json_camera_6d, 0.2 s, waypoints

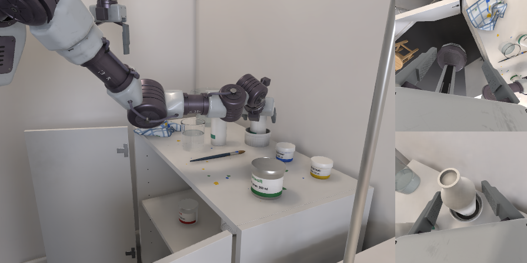R 213 -47 1072, 29 30 91, 94 11 -33, 86. L -286 -270 1029, 0 95 31, 95 10 -30, 104. Camera 1176, 0 -95 -31
{"right": {"position": [0.213, -0.047, 1.072], "rotation": [0.202, -0.948, 0.246, 0.935, 0.113, -0.335], "gripper": 0.086}, "left": {"position": [-0.286, -0.270, 1.029], "rotation": [0.317, -0.293, 0.902, 0.948, 0.103, -0.300], "gripper": 0.104}}

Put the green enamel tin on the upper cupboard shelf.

{"right": {"position": [0.206, -0.055, 1.048], "rotation": [0.199, -0.950, 0.241, 0.936, 0.111, -0.335], "gripper": 0.104}, "left": {"position": [-0.286, -0.270, 1.029], "rotation": [0.317, -0.294, 0.902, 0.948, 0.102, -0.300], "gripper": 0.104}}
